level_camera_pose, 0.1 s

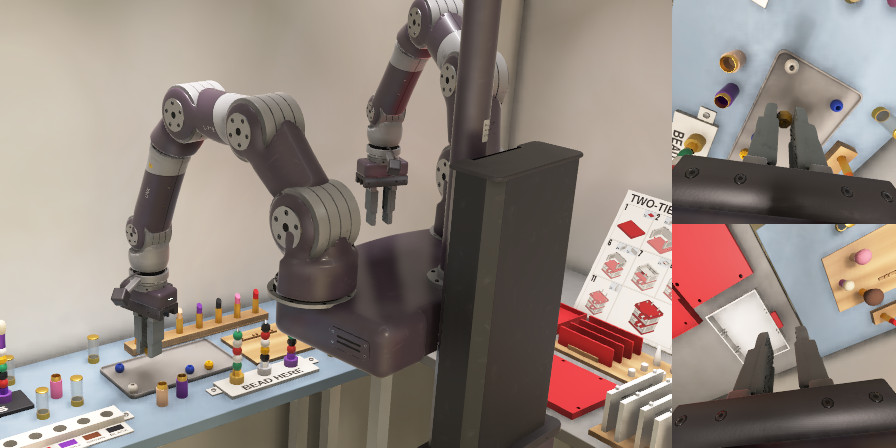R 122 661 1964, 0 100 -1, -93 0 -38, 26. L -296 824 1653, -1 100 0, -83 0 55, 17. Base. Camera 902, 2 33 94, 100 -5 0
R530665741500600499407500462026 L426706663499600500417500555017 B500500500

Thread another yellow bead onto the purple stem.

L429694664500600500413500549011
